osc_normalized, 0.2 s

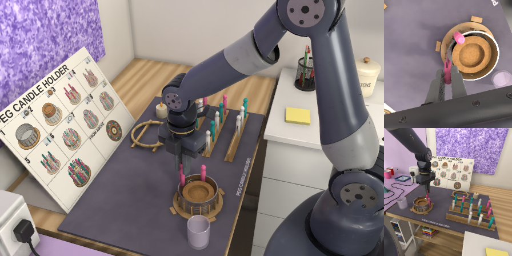R 439 133 904, 1 1 -100, -99 -15 -1, 13. Base. Camera -78 623 1567, 56 -57 -60, -72 -70 -1

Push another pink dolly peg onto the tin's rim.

[0.001, 0.000, -0.114, 0.000, 0.000, 0.000, 0.82, 0.000, 0.000, 0.000]
